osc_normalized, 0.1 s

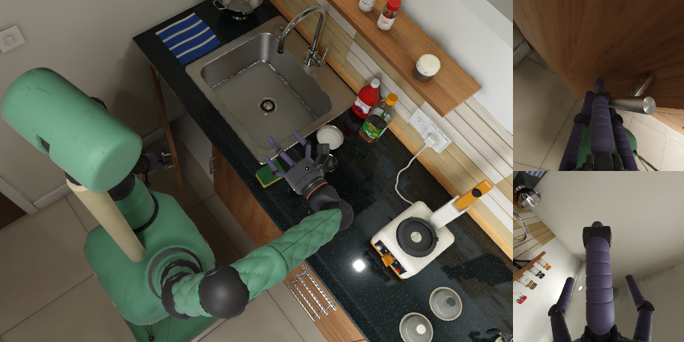R 414 -66 1448, 2 100 -7, -100 3 4, 102. L 286 424 614, 72 5 -69, 63 -46 63, 19. Camera -5 -418 2508, 28 27 -92, 80 -60 7

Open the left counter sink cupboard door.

[0.000, 0.000, 0.000, 0.000, 0.000, 0.000, -1.00, -0.124, 0.080, 0.000, -0.002, -0.002, -0.020, 1.00]
